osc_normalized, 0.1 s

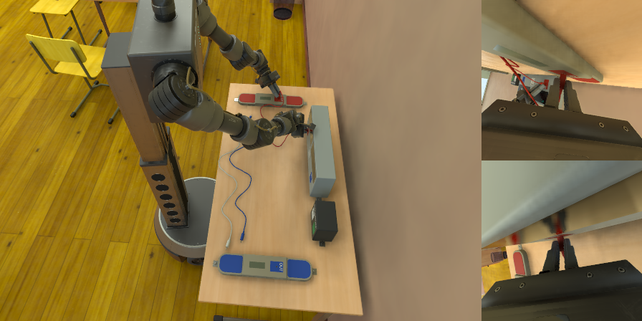R 589 108 59, 52 35 -78, -13 -87 -48, 10. L 498 378 51, 47 -71 -52, 84 54 1, 10. Base. Camera 197 -904 1248, 4 58 -81, 100 -8 0

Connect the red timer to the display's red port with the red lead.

[0.000, 0.000, 0.000, 0.000, 0.000, 0.000, 1.00, 0.000, 0.000, 0.000, -0.003, -0.006, -0.002, 1.00, 0.000, 0.000, 0.000]
